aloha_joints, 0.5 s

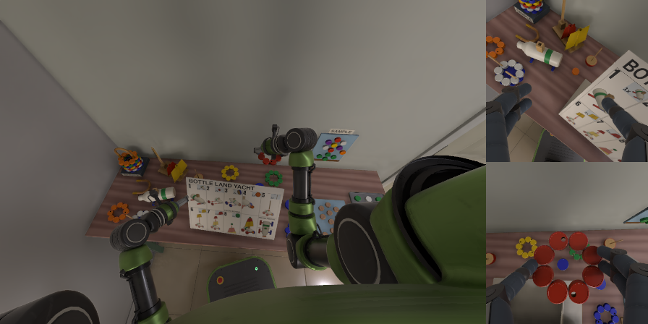R joints 12 2 130 37 -100 102, 517 -255 1158, 42 -16 -89, -28 -96 4, 84, tips 0 -50 145, 12 50 147, -12 52 146. L joints 7 -26 138 43 -77 87, 420 183 1094, 56 4 -83, 20 -98 9, 99, tips 0 59 145, 12 -57 147, -12 -57 146. Torso joints 790. Base. Camera 100 -21 1783, 53 -15 -83, -27 -96 0
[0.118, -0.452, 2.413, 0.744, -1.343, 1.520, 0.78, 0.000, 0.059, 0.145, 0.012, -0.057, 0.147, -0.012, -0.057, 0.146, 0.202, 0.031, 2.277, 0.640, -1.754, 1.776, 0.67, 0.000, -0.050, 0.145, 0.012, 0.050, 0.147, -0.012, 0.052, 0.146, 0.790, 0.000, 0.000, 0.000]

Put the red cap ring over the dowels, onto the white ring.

[0.127, -0.450, 2.410, 0.750, -1.347, 1.515, 0.79, 0.000, 0.058, 0.145, 0.012, -0.058, 0.147, -0.012, -0.058, 0.146, 0.195, 0.032, 2.277, 0.635, -1.753, 1.779, 0.55, 0.000, -0.040, 0.145, 0.012, 0.041, 0.147, -0.012, 0.042, 0.147, 0.790, 0.023, 0.065, -0.090]
